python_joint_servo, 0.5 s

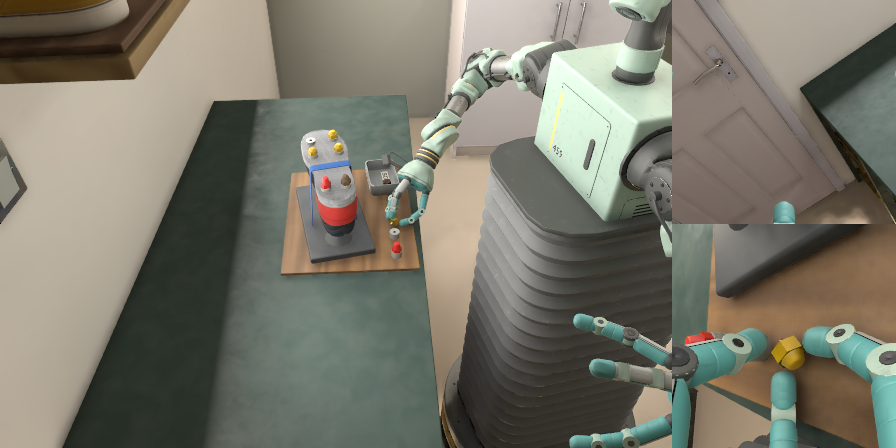R joints -14 67 -22 134 -158 35 13, 375 -240 31, 63 50 -60, -46 -37 -80, 28, tips 0 -22 147, 20 11 147, -19 11 147. L joints -4 45 68 120 -103 95 -141, 359 477 370, 89 -45 -7, -45 -89 -2, 142, tips 0 82 147, 71 -41 147, -71 -41 147. Torso joints 405. Base. Camera 679 778 927, -11 -75 -65, -98 20 -6
right.servo_j([-0.246, 1.178, -0.388, 2.346, -2.763, 0.606, 0.223])
right.gripper.move(0.028)
right.move_thumb(0.000, -0.022, 0.147)
right.move_index(0.020, 0.011, 0.147)
right.move_middle(-0.019, 0.011, 0.147)
left.servo_j([-0.072, 0.792, 1.190, 2.092, -1.802, 1.655, -2.466])
left.gripper.move(0.142)
left.move_thumb(0.000, 0.082, 0.147)
left.move_index(0.071, -0.041, 0.147)
left.move_middle(-0.071, -0.041, 0.147)
torso.move(0.405)
base.move(0.000, 0.000, 0.000)

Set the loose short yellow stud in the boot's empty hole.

right.servo_j([-0.246, 1.172, -0.389, 2.342, -2.764, 0.598, 0.222])
right.gripper.move(0.017)
right.move_thumb(0.000, -0.017, 0.147)
right.move_index(0.015, 0.008, 0.147)
right.move_middle(-0.014, 0.008, 0.147)
left.servo_j([-0.071, 0.793, 1.190, 2.092, -1.802, 1.655, -2.465])
